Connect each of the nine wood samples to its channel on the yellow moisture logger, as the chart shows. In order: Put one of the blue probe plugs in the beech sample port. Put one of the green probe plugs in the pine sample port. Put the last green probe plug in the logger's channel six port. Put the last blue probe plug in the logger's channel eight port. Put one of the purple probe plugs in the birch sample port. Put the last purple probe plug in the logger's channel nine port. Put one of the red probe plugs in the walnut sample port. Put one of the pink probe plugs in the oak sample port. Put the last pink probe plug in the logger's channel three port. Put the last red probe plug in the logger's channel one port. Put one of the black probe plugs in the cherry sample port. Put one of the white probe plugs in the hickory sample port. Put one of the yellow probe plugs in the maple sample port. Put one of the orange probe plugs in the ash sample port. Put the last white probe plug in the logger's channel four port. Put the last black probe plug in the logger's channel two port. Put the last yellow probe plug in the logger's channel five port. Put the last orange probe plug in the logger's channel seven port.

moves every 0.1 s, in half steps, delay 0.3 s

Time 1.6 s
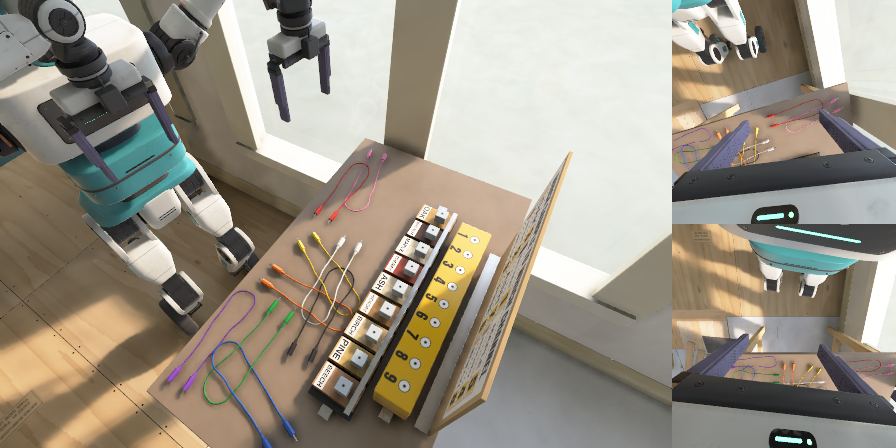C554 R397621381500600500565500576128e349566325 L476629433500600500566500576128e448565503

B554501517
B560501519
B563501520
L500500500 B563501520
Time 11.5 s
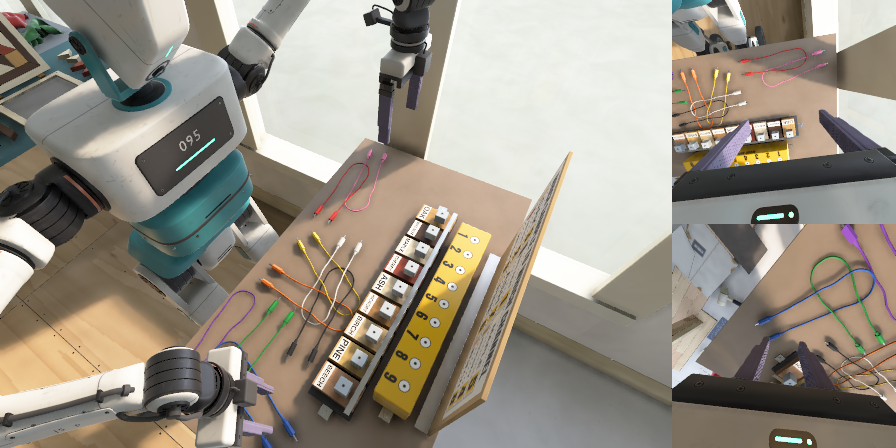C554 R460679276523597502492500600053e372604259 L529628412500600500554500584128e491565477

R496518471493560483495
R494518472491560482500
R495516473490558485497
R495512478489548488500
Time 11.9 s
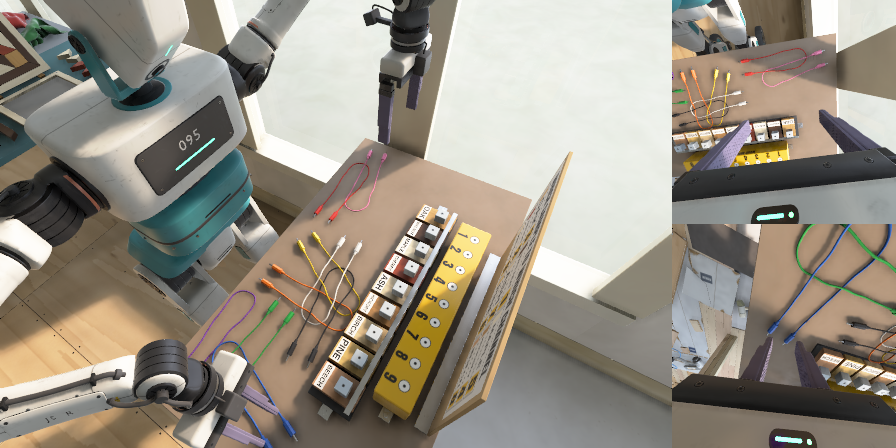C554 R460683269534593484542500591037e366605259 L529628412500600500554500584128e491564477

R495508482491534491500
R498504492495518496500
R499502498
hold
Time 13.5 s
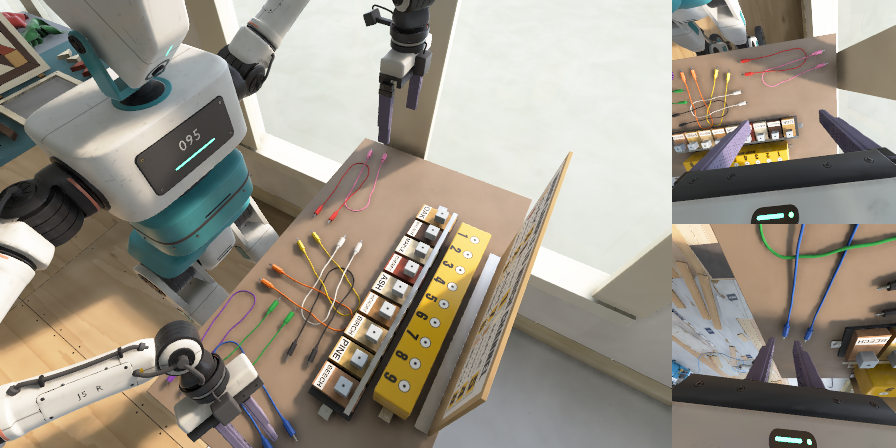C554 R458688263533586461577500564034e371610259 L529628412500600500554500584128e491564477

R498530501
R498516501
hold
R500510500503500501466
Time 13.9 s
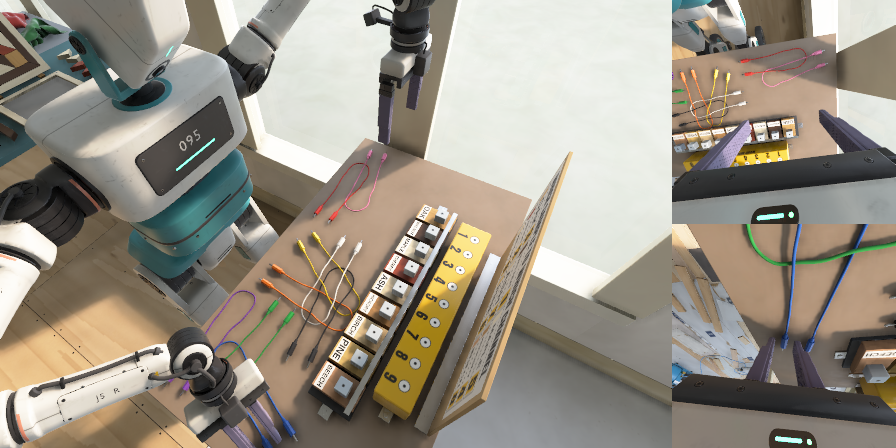C554 R459696263532586460578500563034e374612259 L529628412500600500554500584128e491565477

hold
hold
hold
hold
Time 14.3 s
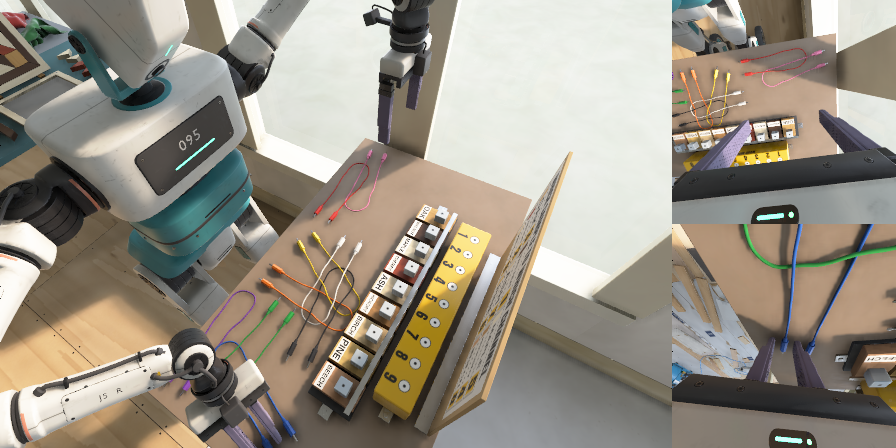C554 R458697263532586460578500563034e374613259 L529628413500600500554500584128e491564477

hold
hold
hold
hold
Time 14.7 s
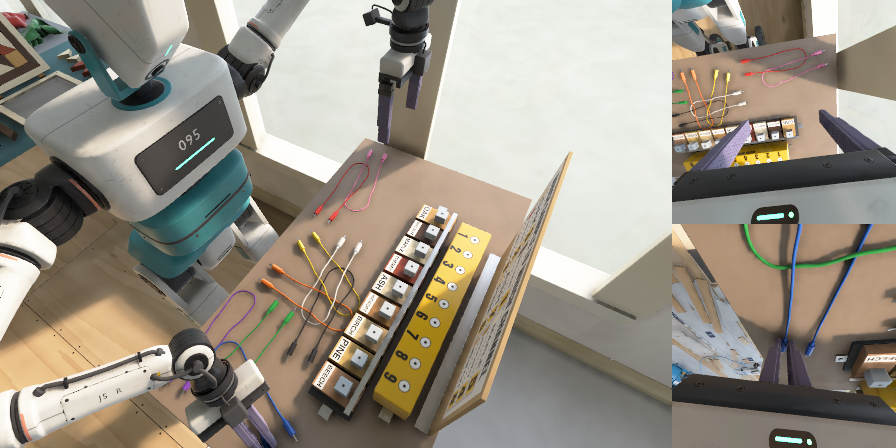C554 R458697263532586461578500563012e374613259 L529628413500600500554500584128e491565477

hold
R500486500
R501464502503496501500
R506448511506480508500
R506450524512460514500
R507462530517448518500
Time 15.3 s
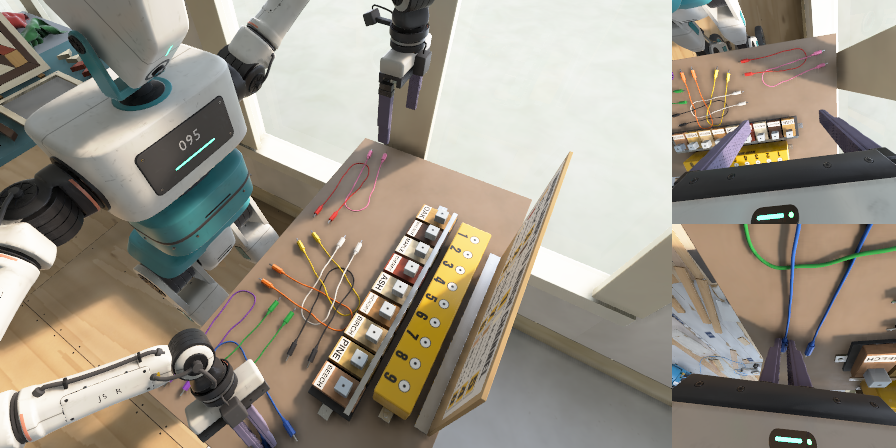C554 R458697263532586461578500563012e373612259 L529628413500600500554500584128e491565477

R505476531516444521500
R505482531514444522500
R502486530510444524500e531480499
R502486529507444526500e540478499
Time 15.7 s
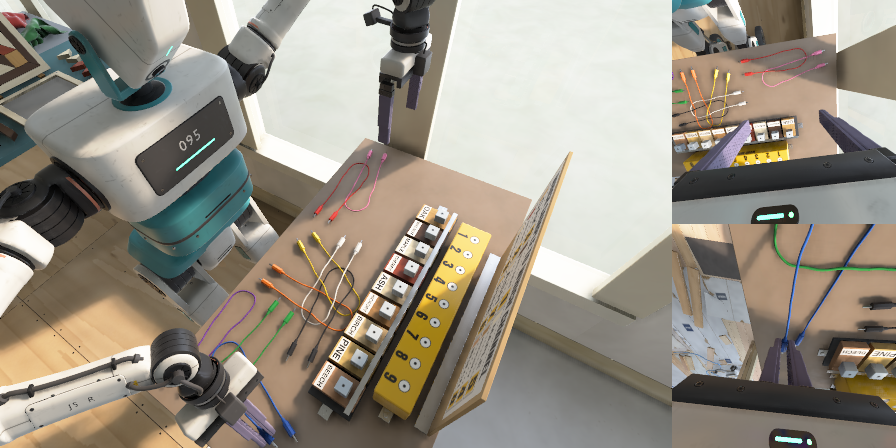C554 R459687267532592476559500581012e369607259 L529628412500600500554500584128e491564477

R499486528504444525500e548480502
R501486527502444526500e554484503
R501484524501444527500e562484506
R502484521496444527500
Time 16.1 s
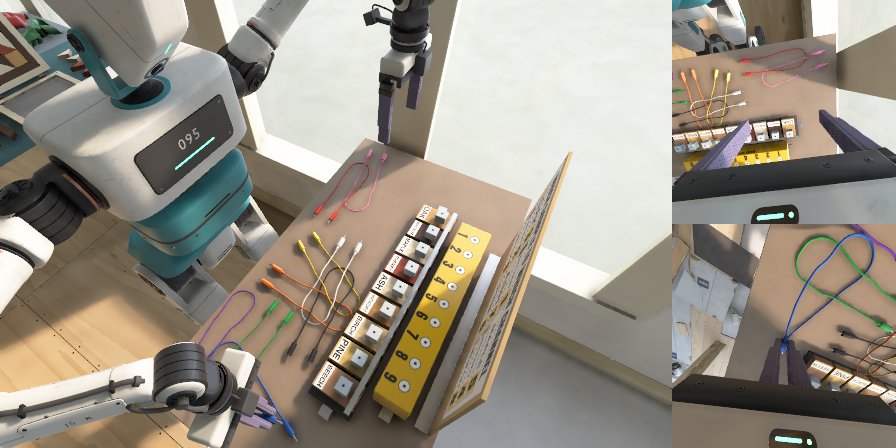C554 R460683274520598496521500598012e375603259 L529628412500600500554500584128e491564477

R505484518492444524500
R506486515490444523500
R507486514488444524500
R510486511485444524500
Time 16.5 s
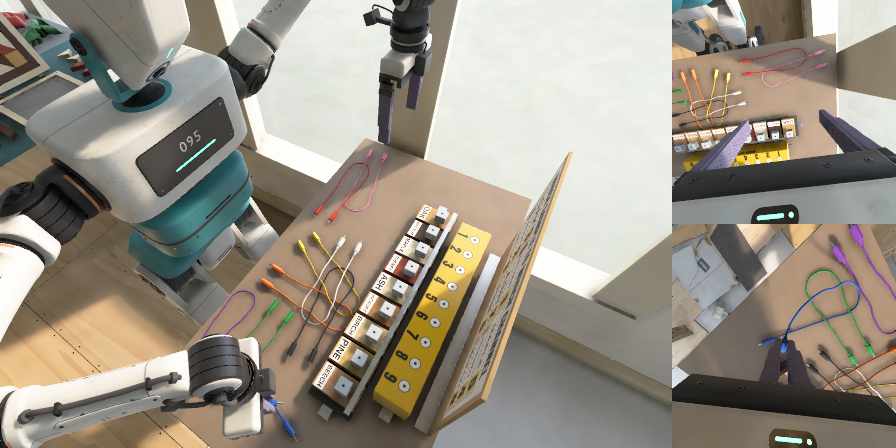C554 R460680279501600501479500598012e388600260 L529628412500600500554500584128e491565477

R512486510483444520500
R515486508483444518500e554482526
R518484504480444517500e551478528
R522484504478444514500e547478529
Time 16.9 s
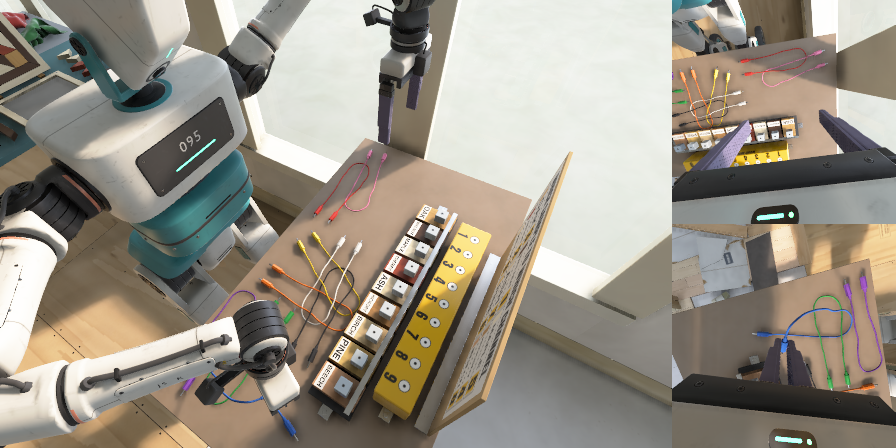C554 R462677282485598489440500580012e402597264 L529628412500600500554500584128e491565477

R524486503476444510500e539482527
R530484500475446509500e534482525
R532484501476446506500e528482524
R535486502475444504500e523482522
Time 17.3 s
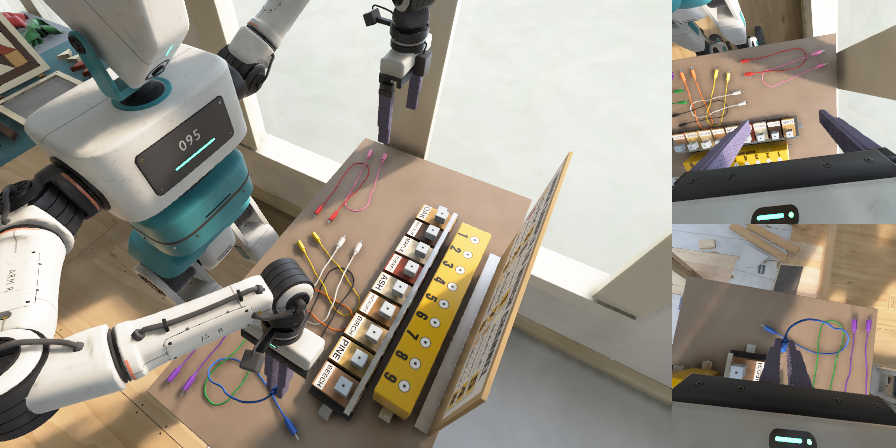C554 R466673284482593467412500548012e414593270 L529629412500600500554500584128e491564477

R538486500474444502500
R541484501474444498500
R542484503475444495500
R543484504476444492500
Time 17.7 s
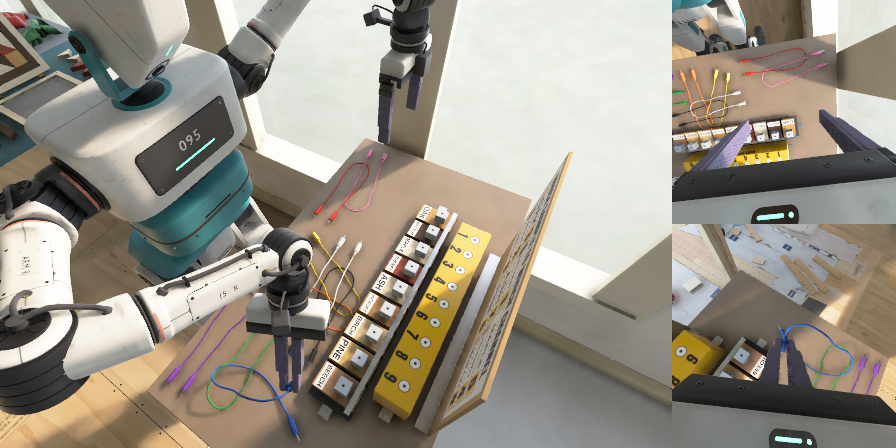C554 R473670284496584446400500508012e420589276 L529629412500600500554500584128e491564477

R544486506477444492500
R545488508478444489500
R545492508478446484500e485492492
R544512511480448483500e484514483
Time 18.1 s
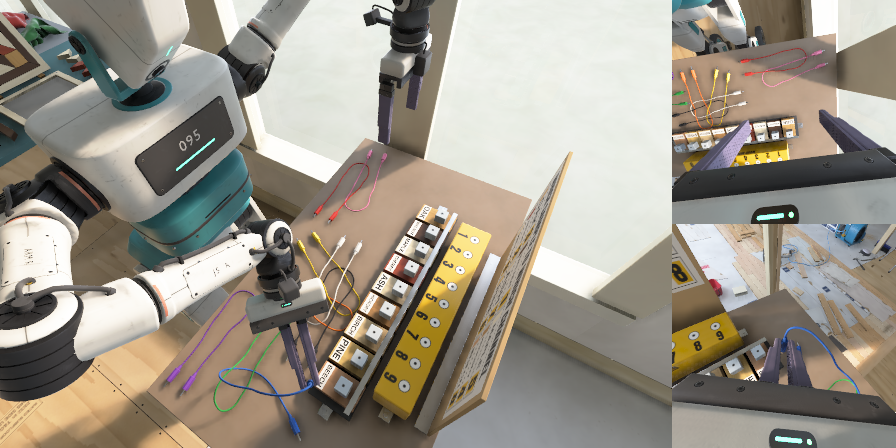C554 R481667284520573435404500471012e421586277 L529628412500600500554500584128e491565477

R541532514485452485500e481550472
R528546510492468489500e485568472
R514546504496484493500e489566479
R505530502e498540492
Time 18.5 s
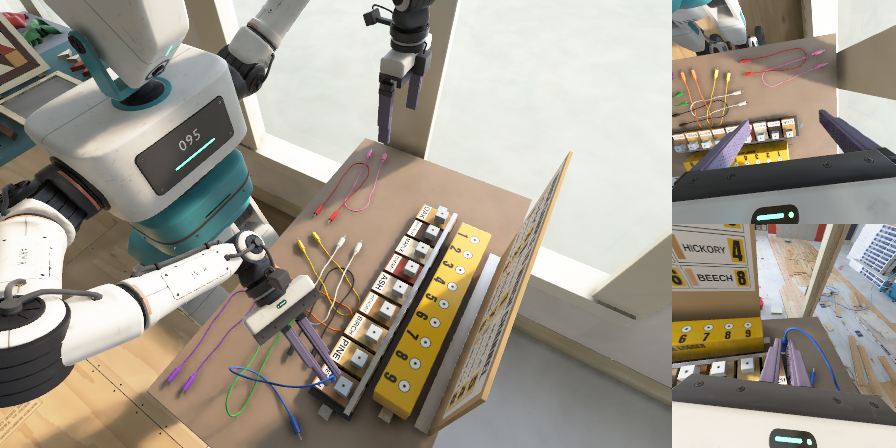C554 R492666286557557440428500431012e418586275 L529628412500600500554500584128e491564477

Re498514496
hold
hold
hold
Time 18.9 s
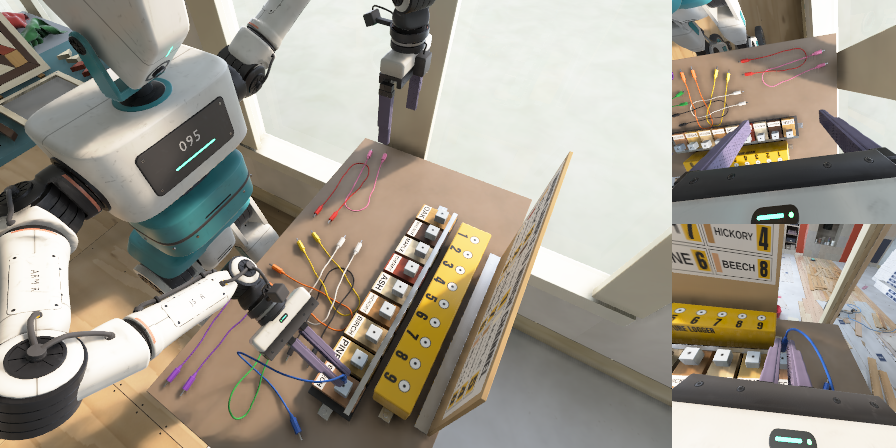C554 R496675288568551448439500420012e416598271 L529629412500600500554500584128e491565477

hold
hold
hold
hold
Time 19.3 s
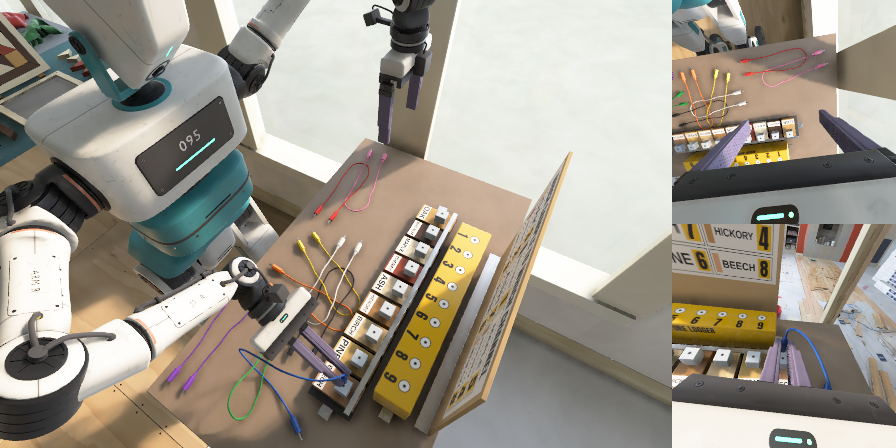C554 R496675288568551448439500421012e416598271 L529628412500600500554500584128e491565477

hold
hold
hold
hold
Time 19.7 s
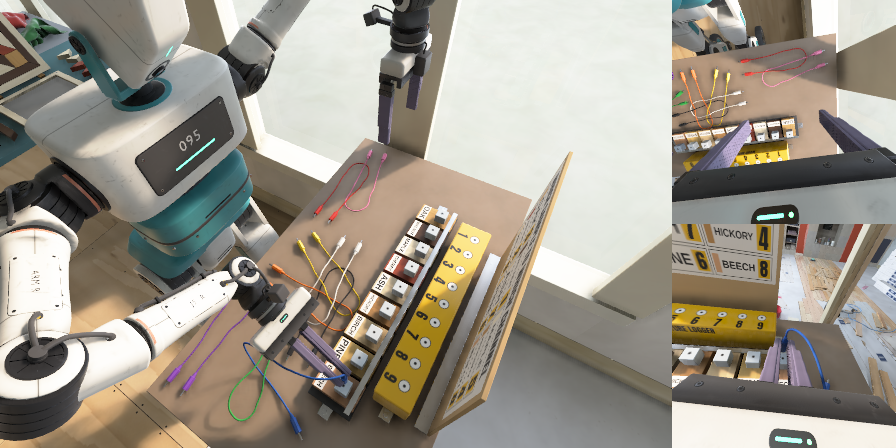C554 R496675288568551448439500421012e416598271 L529628412500600500554500584128e491565477

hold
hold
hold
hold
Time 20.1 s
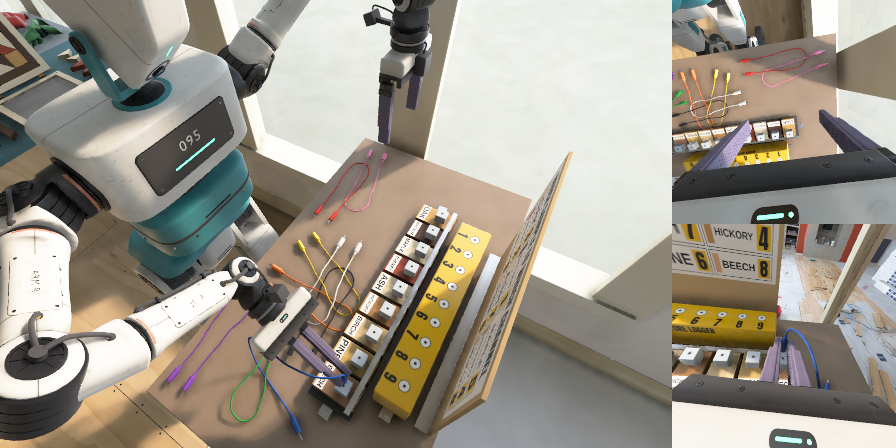C554 R496675288568551448439500421012e416598271 L529628412500600500554500584128e491565477

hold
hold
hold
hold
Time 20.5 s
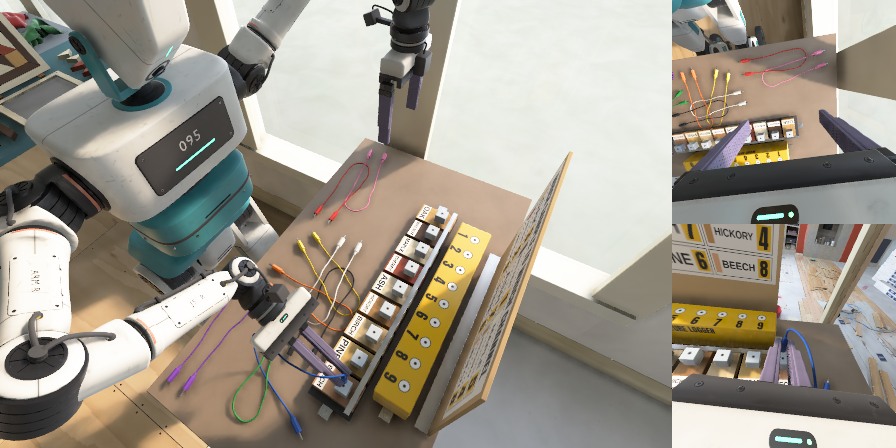C554 R496675288568551448439500421012e416598271 L529628412500600500554500584128e491565477

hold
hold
R498510496
R497520495e494526494
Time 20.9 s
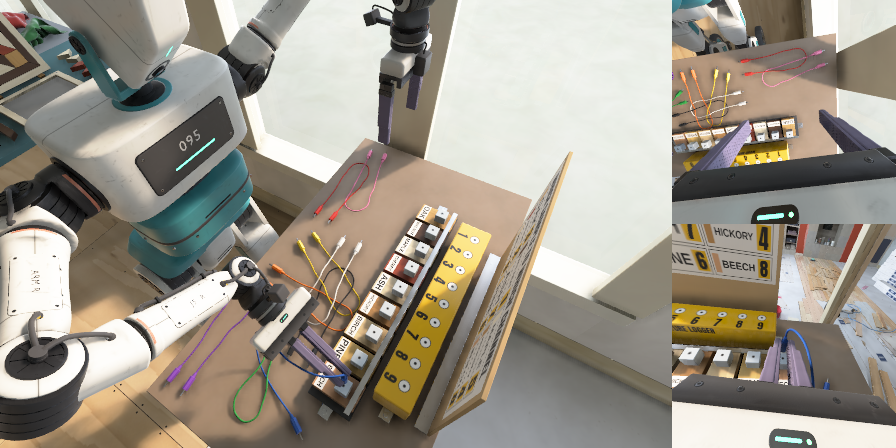C554 R496675288568551448439500421012e416598271 L529628412500600500554500584128e491565477

R497524495e491536491
R498522496e495530496
R499520498e499518498
R500520500e503514501
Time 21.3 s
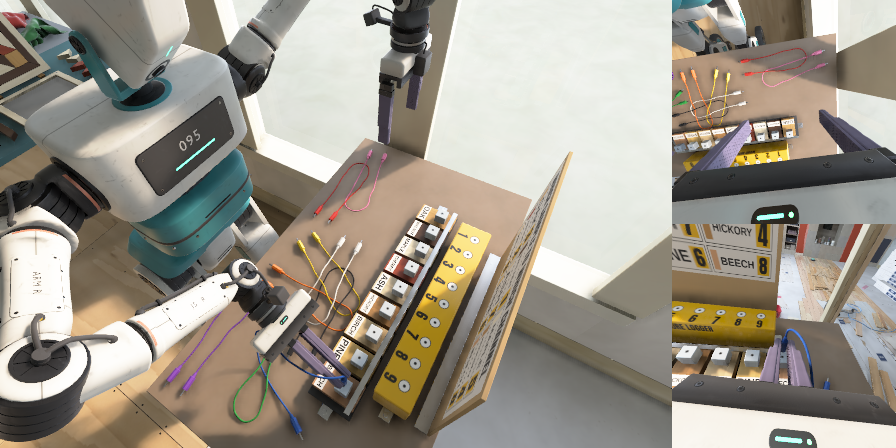C554 R495677287568551448439500421012e415601270 L529628412500600500554500584128e491564477

hold
R501522497
hold
hold
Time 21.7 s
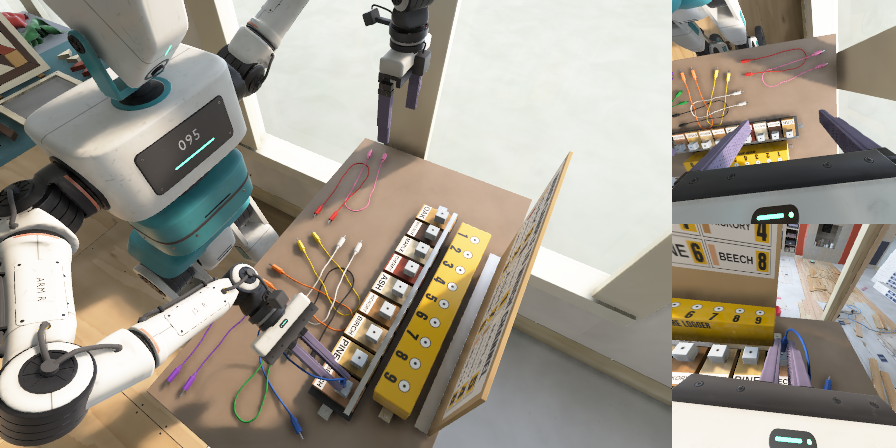C554 R495679287569549447439500421012e415605269 L529628413500600500554500584128e491564477

hold
R501508497506500511500
R503508496511500517500
R503508494514500518500
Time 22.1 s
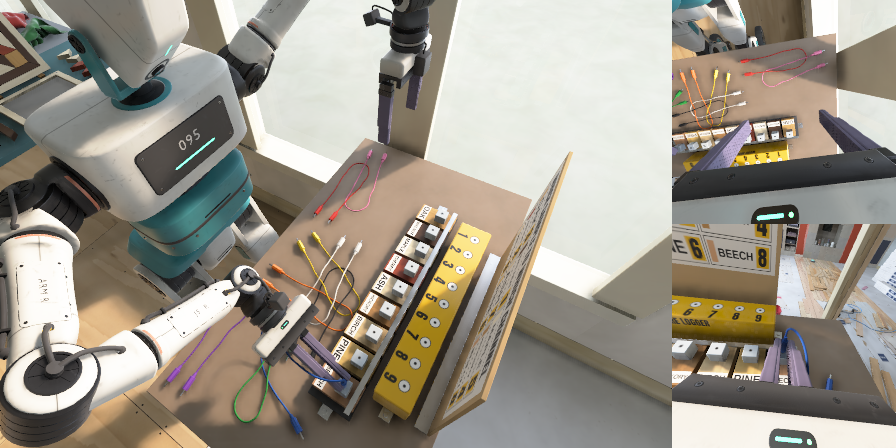C554 R495681287569550448439500421012e415606269 L529629413500600500554500584128e491564477

R503508494513500516500
R503508494508500511500
hold
hold
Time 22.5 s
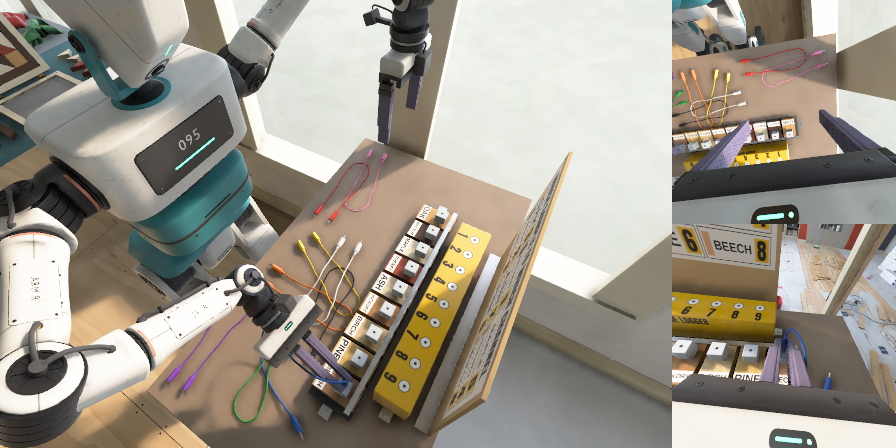C554 R496681287564559451439500420012e413602269 L529628413500600500554500584128e491564477

R503516494504502507500
R505524493506502508500
R505534493507500510500
R507540492510500511500
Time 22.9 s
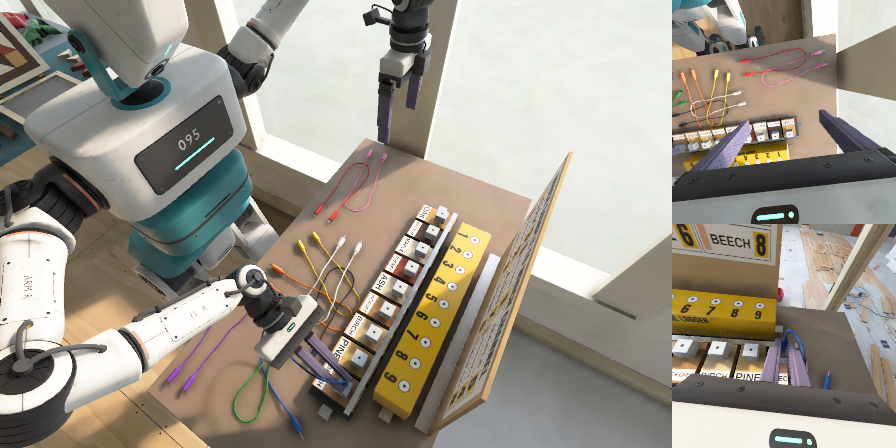C554 R496681287562563453440500420012e413601268 L529628413500600500554500584128e491564477

R505542493
R505542493
R503542494497500499500
R500540496493500490500
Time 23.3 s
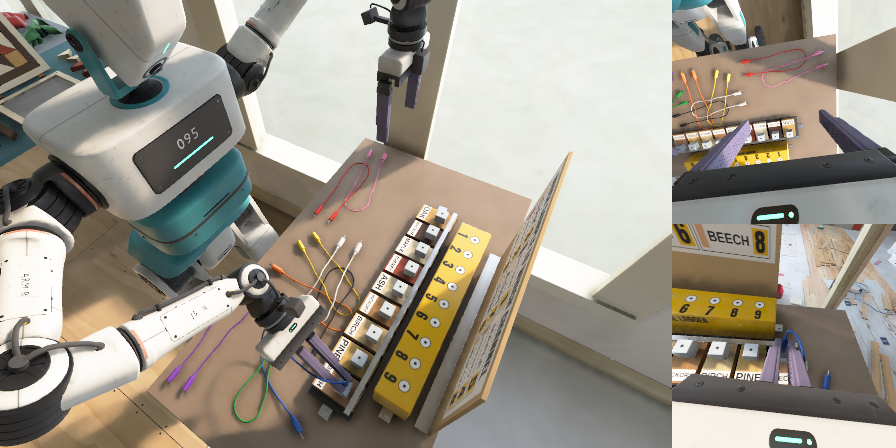C554 R496681287560566454439500421012e413600269 L528628413501600500554500584128e491564477

R501540497496498493500
R501538497
R501530497
R501522497507500510500
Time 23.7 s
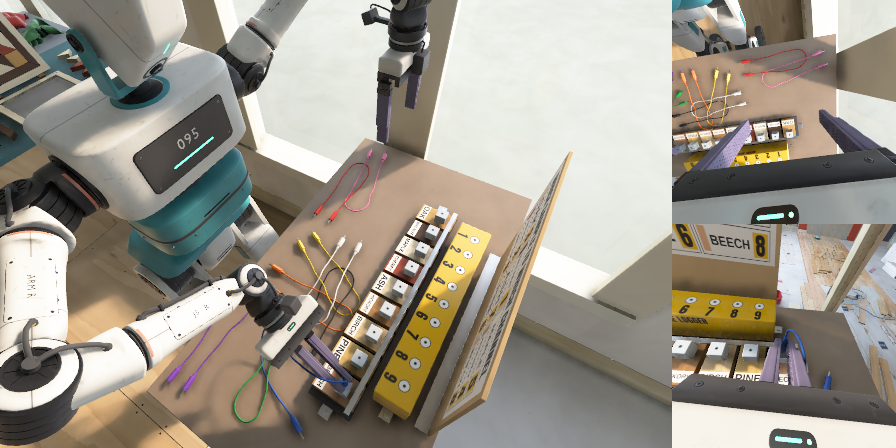C554 R496681287564559451439500421012e414603269 L528628413501600500554500584128e491564477

R501512497
R501506497
R501504497
hold
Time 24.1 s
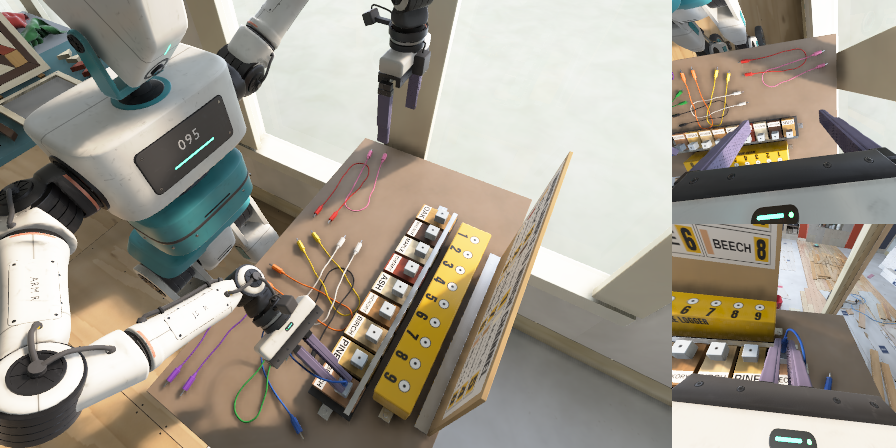C554 R496681287565558450439500421012e414603269 L529628413500600500554500584128e491564477

hold
R503510496506500506500
R503518496507500510500
R503526496508500511500
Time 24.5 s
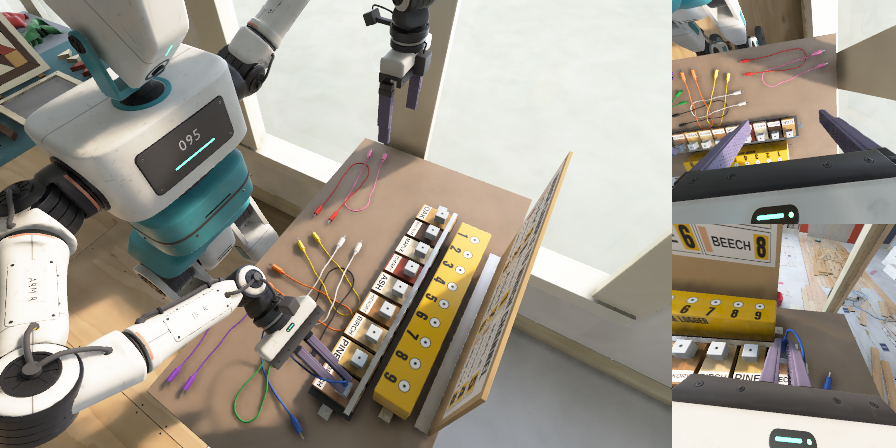C554 R496681287564560452439500420012e413602268 L529628412500600500554500584128e491564477

R503532494508500511500
R503534494
R503534494506500508500
hold
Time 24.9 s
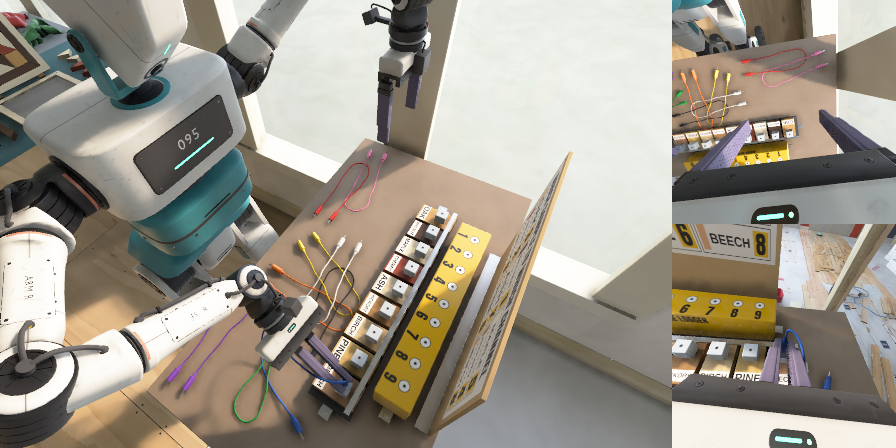C554 R496681287562563453439500420012e413601268 L529628413501600500554500584128e491564477

hold
R502534495501500502500
R500534496495500496500
R498534496494500492500
R499534498496500493500
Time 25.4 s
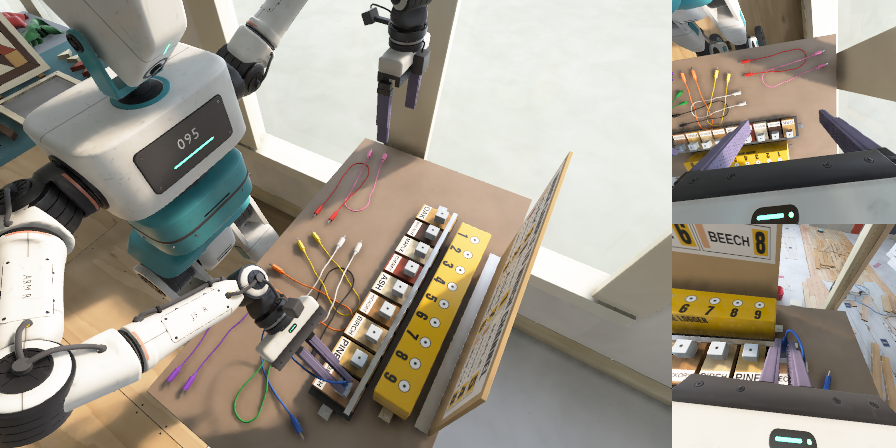C554 R496681287561564453439500420012e413601268 L528628413501600500554500584128e491564477

R501532497499500498500
hold
R501522497
hold
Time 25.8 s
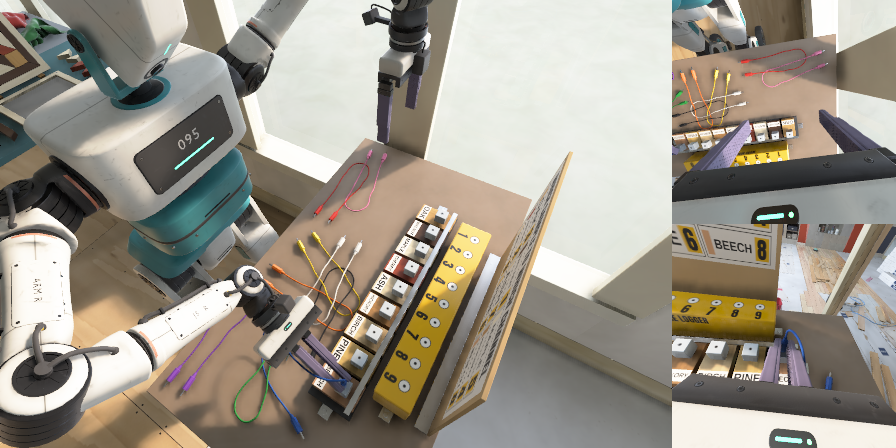C554 R496682287566556450439500420012e414606269 L529628413500600500554500584128e491564477

hold
R501516497
R501508497506500506500e501488502
R501502497506500508500
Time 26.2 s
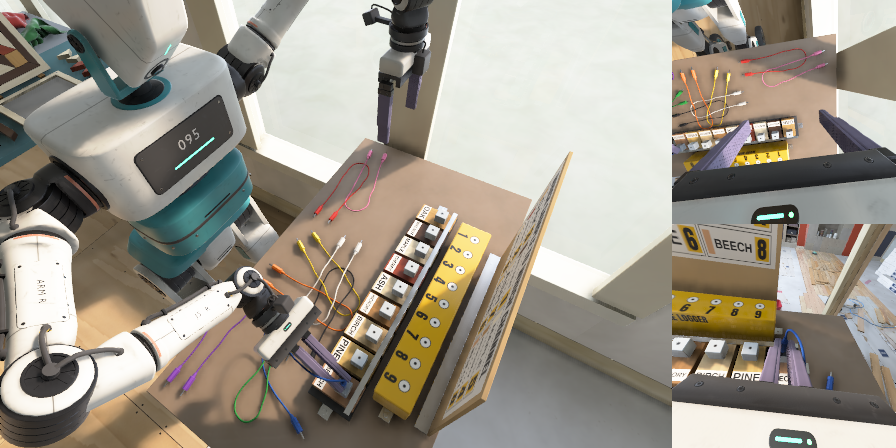C554 R496683287567554449439500421012e414606269 L529628413500600500554500584128e491564477

R501496497
R501494497
hold
hold
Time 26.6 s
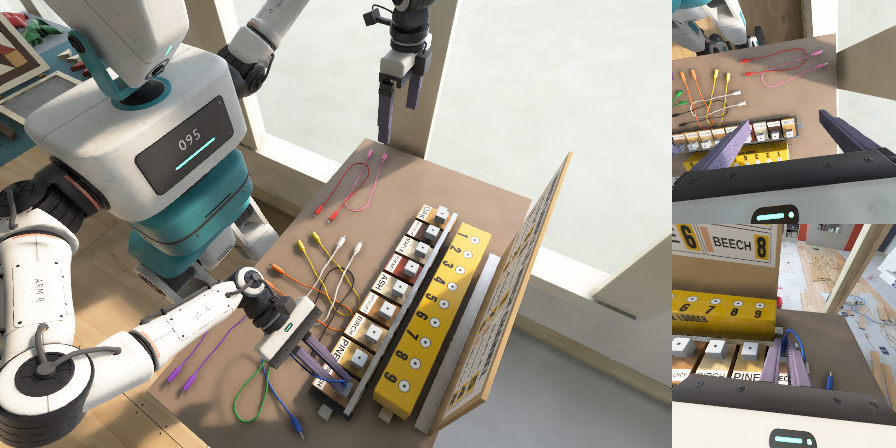C554 R496683287565557450439500420012e414604269 L529628412500600500554500584128e491564477

R499498498
R500502500498500501515
hold
hold
hold
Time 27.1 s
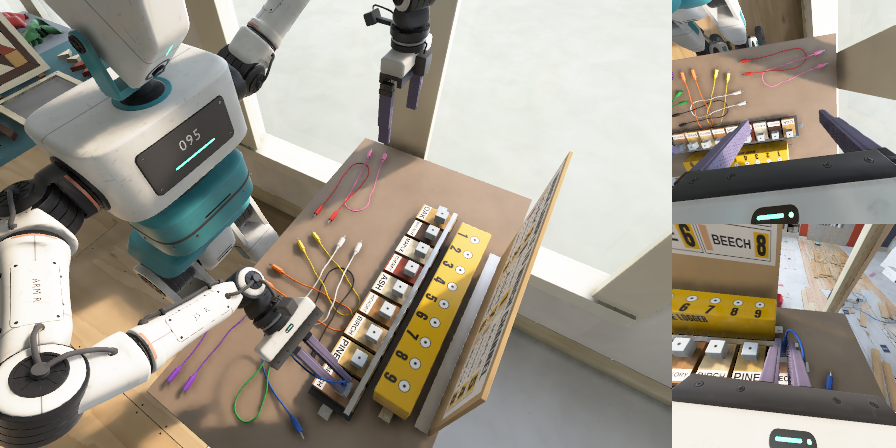C554 R496683287565558451440500420012e414604269 L529628412500600500554500584128e491564477

hold
hold
hold
R500502500
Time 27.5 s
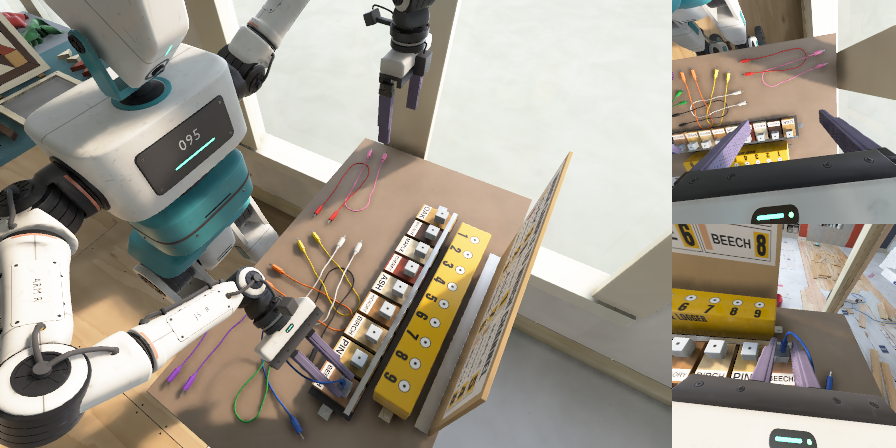C554 R496683287565558451439500420027e414604269 L529628412500600500554500584128e491564477

hold
hold
hold
R485484510
R471466522
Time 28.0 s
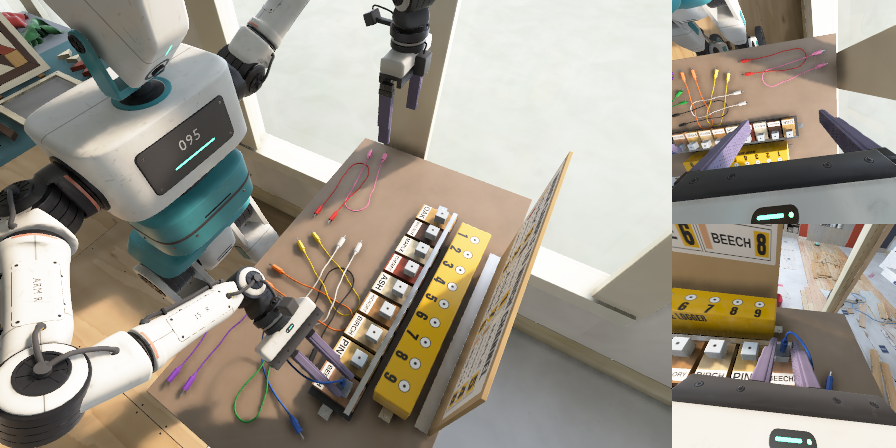C554 R496683287565558451440500420027e414604269 L529628412500600500554500584128e491564477

R460446530503502501500
R453432536506506506500
R454426533516514521500
R461430529527522533503
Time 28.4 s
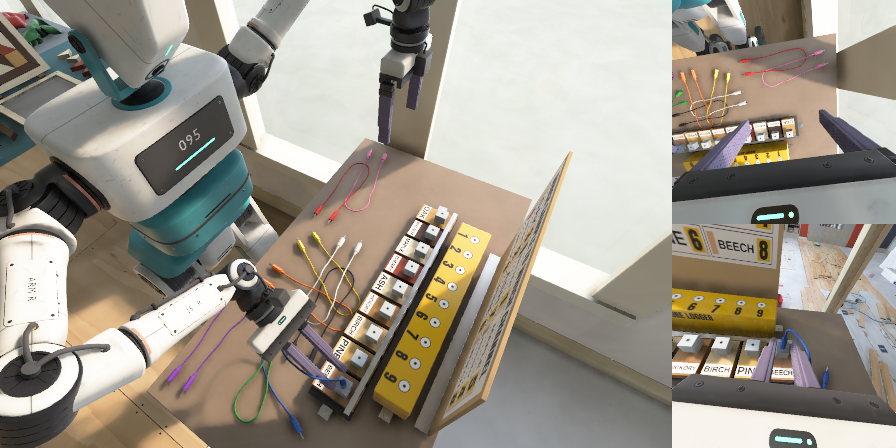C554 R491678290564559451440500420027e413602268 L529628412500600500554500584128e491564477

R464454530535532536503
R465486532536540533500e518472517
R466512534536544529500e524492515
R469526535537546523500
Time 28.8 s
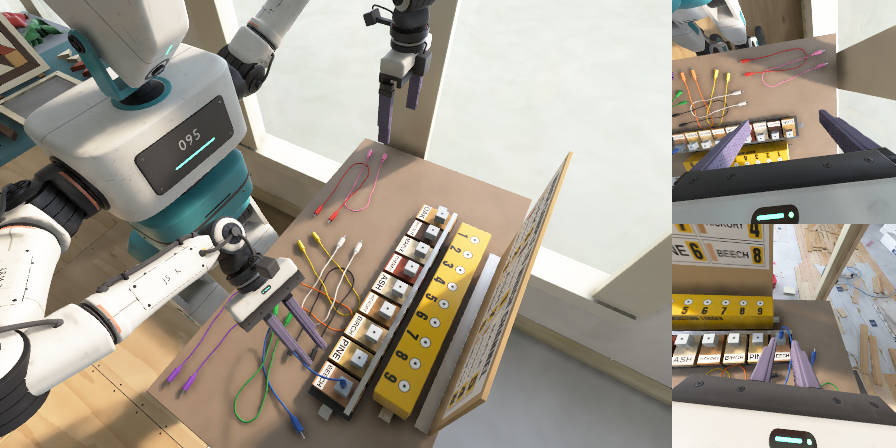C554 R482663297548575454430500428027e410590269 L529628412500600500554500584128e491564477

R469534535538546521500
R469538535539546518500
R472536537541546514500
R474534536544544511503
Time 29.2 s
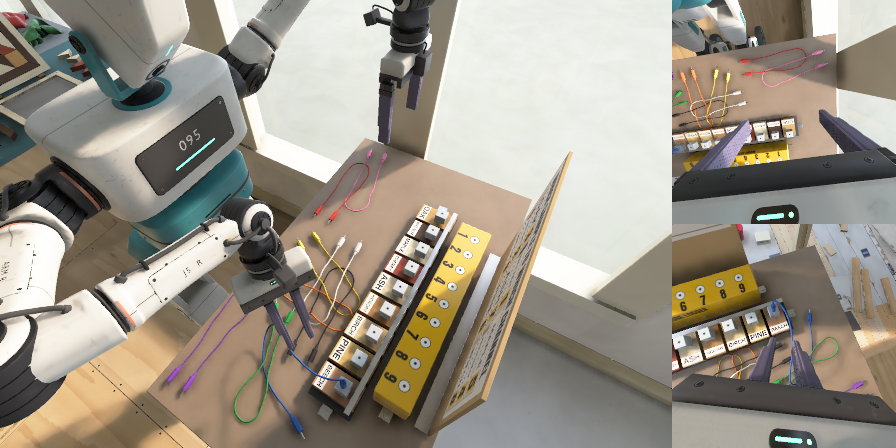C554 R475666304517593467411500455030e414588272 L529628412500600500554500584128e491564477

R477532537546542505500
R479532538547542503500
R481530537547542500500e439540471
R484528538547542495500
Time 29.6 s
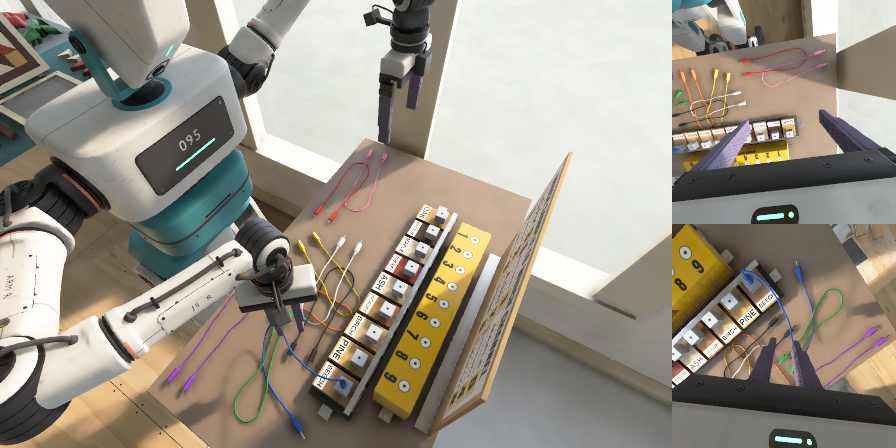C554 R469674312500600495401500488030e412596269 L529628412500600500554500584128e491564477

R486528537545540492500
R486528534542538489500
R489534526531530490500
R492536520521518493500
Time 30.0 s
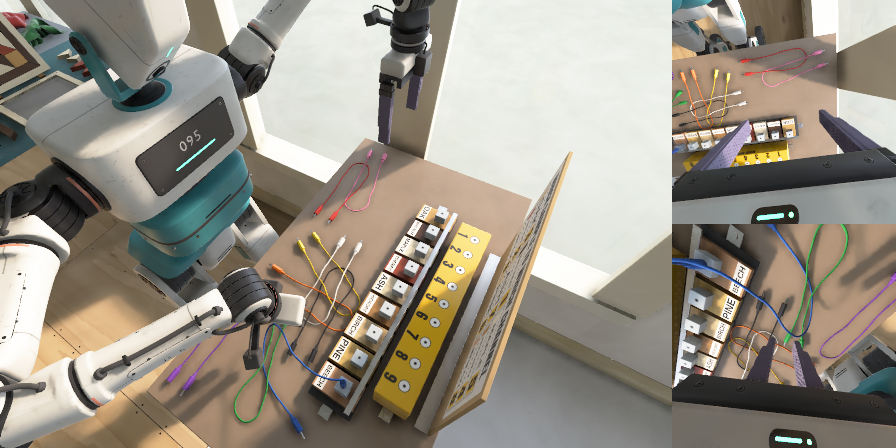C554 R465679320504597526401500516033e399606262 L529629412500600500554500584128e491565477

R495524512
R497508504504502498500
hold
hold
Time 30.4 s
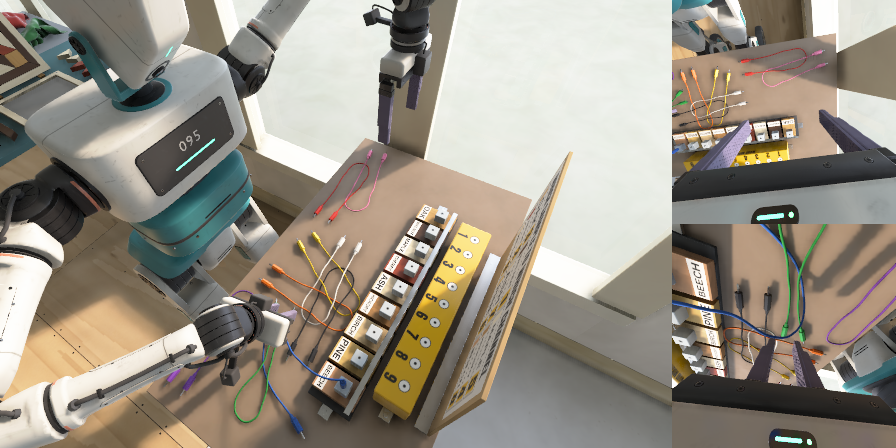C554 R463687326519587547408499538033e386615260 L529628412500600500554500584128e491565477

R503512501498500501495
R505526502498500501491
R505536502500500500500
R503538501
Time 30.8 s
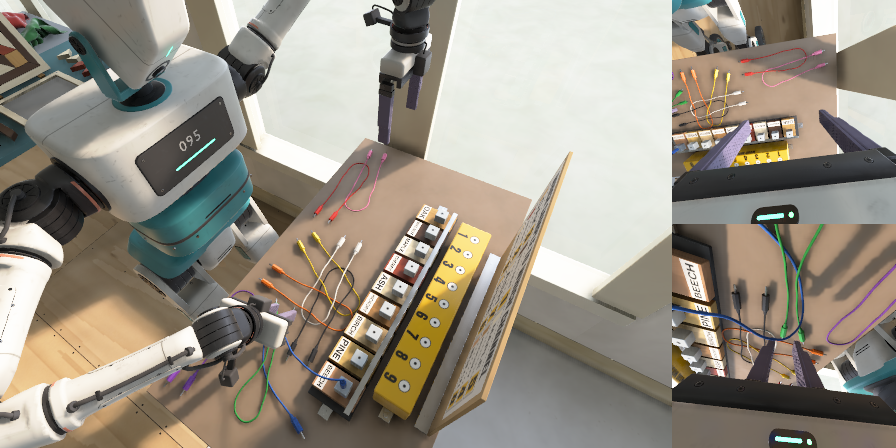C554 R463688326519586547408500539033e384616259 L529628412500600500554500584128e491565477

R502532499
R500526500
R500514500
hold
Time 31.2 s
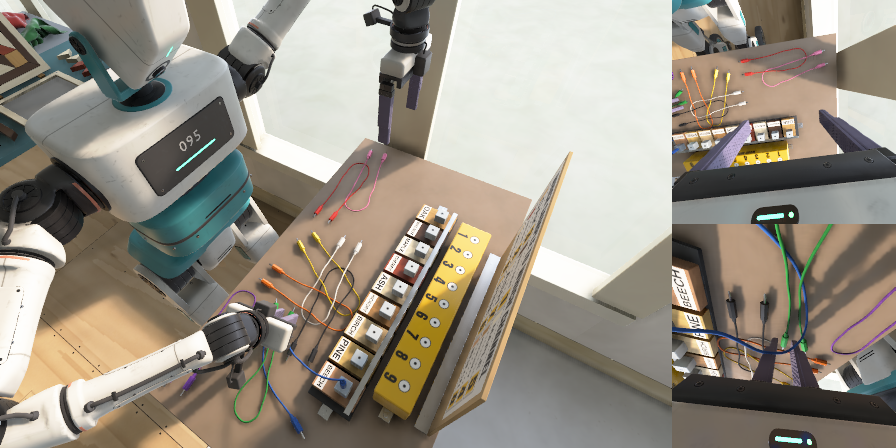C554 R463695327519586547408499539024e386619260 L529628412500600500554500584128e491565477

hold
R500502500500500500477
hold
hold
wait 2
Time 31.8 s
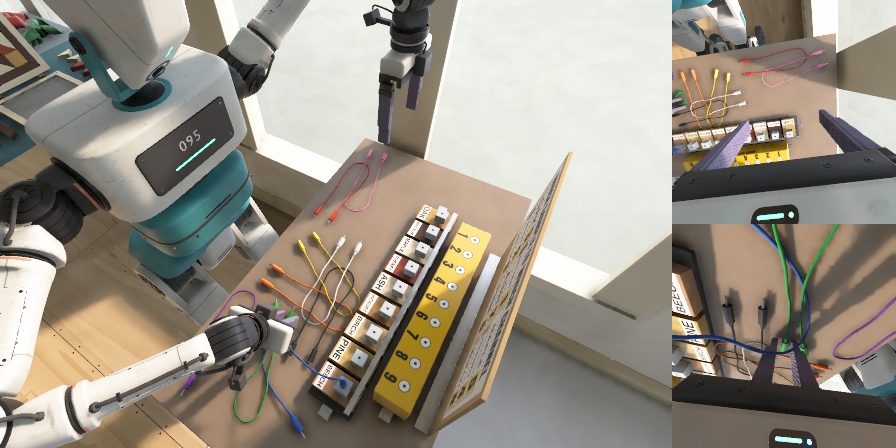C554 R464697326520586547408500539024e387620260 L529628412500600500554500584128e491565477

hold
hold
hold
R501480502e501482497
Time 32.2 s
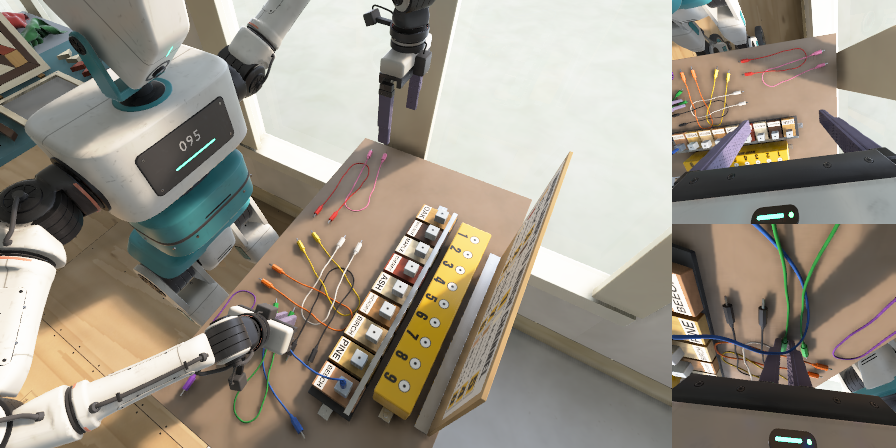C554 R464697326520586547408500539012e387620260 L529628412500600500554500584128e491565477

R502456499498500501500
R506428494493494504500
R511414490485484506500
R520424483471474509500
R526444477459466513500
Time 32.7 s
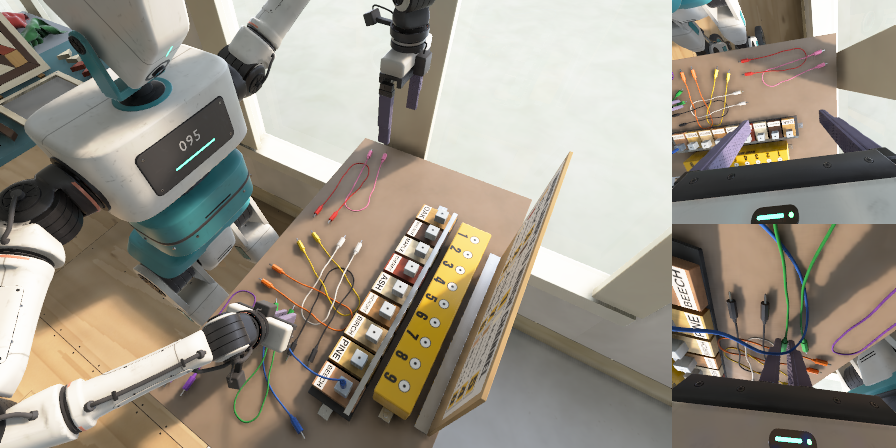C554 R464693326520587546408500539012e387617260 L529628412500600500554500584128e491564477

R531458472454460511500
R533464469452460507500e589440541
R533466469452462503500
R536466470452462498500
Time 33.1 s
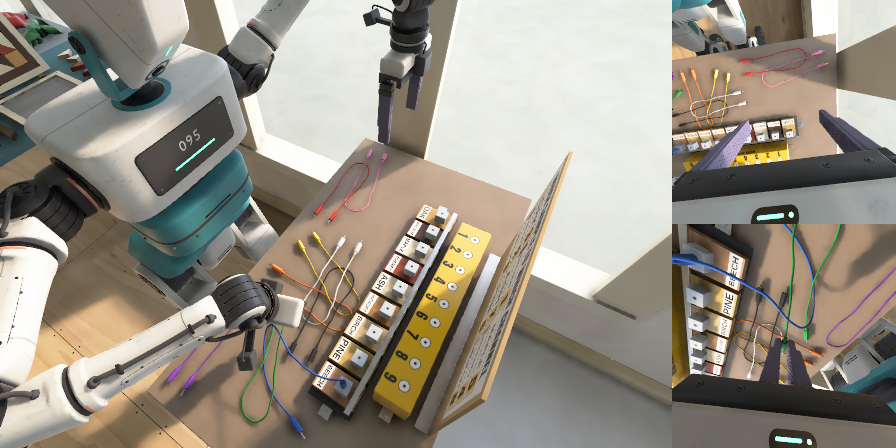C554 R468677323507595530402500522012e400607262 L529628412500600500554500584128e491564477

R538466469454460495500
R539466471454460490500
R540468472453462488500
R541468474454462486500
